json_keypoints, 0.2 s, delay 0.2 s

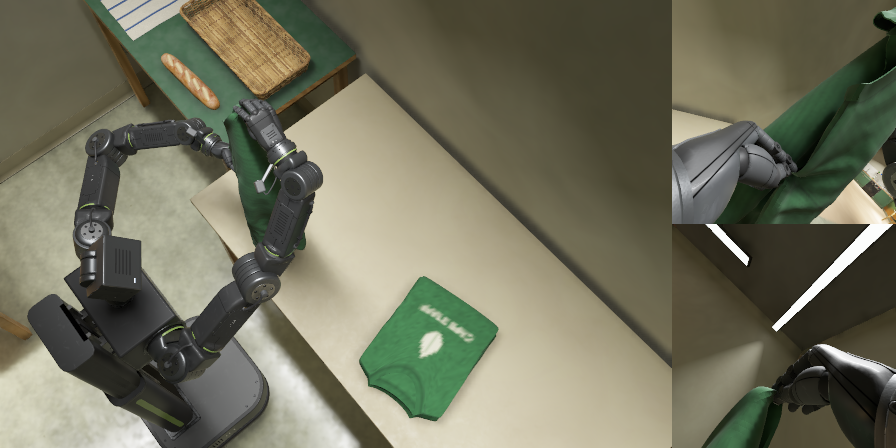R 500 -1 801, 3 96 -27, 1 27 96, 0, tips 11 37 105, 19 43 106, 3 43 107, -11 38 103, -23 40 92. L 480 75 414, -37 -93 -9, -93 37 0, 0, tips 11 -41 102, 18 -39 104, 3 -42 107, -10 -39 102, -23 -40 92. Base. Camera 181 -775 2030, 23 33 -92, 77 -64 -4
{"right": {"points": [495.7, -116.5, 832.7, 499.4, -3.6, 791.2, 499.6, 1.7, 810.5], "thumb": [10.7, 36.8, 105.0], "index": [18.6, 42.6, 105.7], "middle": [2.5, 43.2, 107.0], "ring": [-10.5, 37.8, 102.6], "little": [-22.9, 39.8, 91.8]}, "left": {"points": [524.0, 185.9, 424.1, 470.6, 78.5, 413.6, 489.2, 71.1, 413.6], "thumb": [10.7, -41.3, 102.2], "index": [18.0, -39.2, 104.5], "middle": [2.6, -42.2, 107.4], "ring": [-10.3, -38.5, 102.5], "little": [-23.2, -40.0, 92.0]}, "base": [0.0, 0.0, 0.000]}

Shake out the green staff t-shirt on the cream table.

{"right": {"points": [484.1, -127.0, 830.4, 501.3, -16.1, 786.9, 502.4, -10.5, 806.1], "thumb": [20.8, 83.2, 72.3], "index": [14.0, 15.1, 89.9], "middle": [4.7, 26.6, 96.6], "ring": [-10.5, 38.6, 102.6], "little": [-22.7, 40.6, 91.8]}, "left": {"points": [516.9, 194.7, 460.3, 474.5, 85.3, 433.2, 493.5, 79.4, 434.8], "thumb": [19.8, -75.5, 75.0], "index": [14.5, -17.1, 90.8], "middle": [5.0, -24.9, 96.8], "ring": [-10.3, -38.4, 102.5], "little": [-23.1, -40.8, 92.0]}, "base": [-0.1, 0.0, 0.000]}
